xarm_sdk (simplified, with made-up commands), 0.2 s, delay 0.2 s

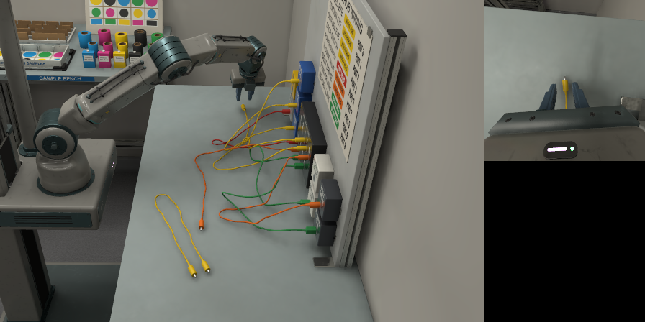R 599 377 55, -7 33 -94, 98 19 0, 31. Base. Camera 495 -1257 968, 5 81 -59, 100 -3 4
arm.set_servo_cartesian([599.4, 377.1, 54.6, -179.8, -20.0, 101.2])
arm.set_gripper_position(236)
base.move(0.0, 0.0, 0.0)

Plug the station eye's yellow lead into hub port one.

arm.set_servo_cartesian([599.6, 377.0, 48.2, -179.7, -20.0, 101.3])
base.move(0.2, 0.0, 0.0)
